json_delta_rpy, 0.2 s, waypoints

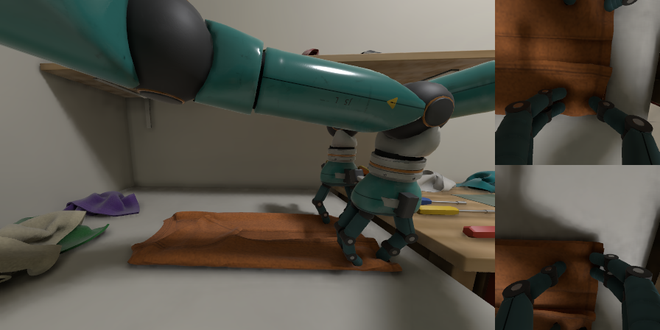R 586 -225 780, 2 -1 -100, 5 -100 1, 32, tips 0 -25 146, 12 25 146, -12 25 146. L 451 -211 781, 17 0 -99, -5 -100 -1, 31, tips 0 24 145, 12 -23 147, -12 -25 146. Base. Head 0 9. Camera 189 0 975, 99 0 -15, 0 -100 0

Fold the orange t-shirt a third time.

{"right": {"position": {"x": -0.2, "y": -0.1, "z": -2.7}, "rotation": {"roll": 0.1, "pitch": 0.1, "yaw": 0.0}, "grip": 0.19, "thumb": {"thumb_x": 0.0, "thumb_y": 5.0, "thumb_z": 0.0}, "index": {"index_x": 0.0, "index_y": -3.3, "index_z": 1.0}, "middle": {"middle_x": 0.0, "middle_y": -3.4, "middle_z": 1.0}}, "left": {"position": {"x": -0.1, "y": 0.0, "z": -2.8}, "rotation": {"roll": -0.1, "pitch": 0.0, "yaw": 0.0}, "grip": 0.19, "thumb": {"thumb_x": 0.0, "thumb_y": -4.0, "thumb_z": 0.0}, "index": {"index_x": 0.0, "index_y": 5.0, "index_z": 0.0}, "middle": {"middle_x": 0.0, "middle_y": 3.4, "middle_z": 0.1}}, "base": {"forward": -0.2, "left": 0.0, "turn_left": 0.0}}
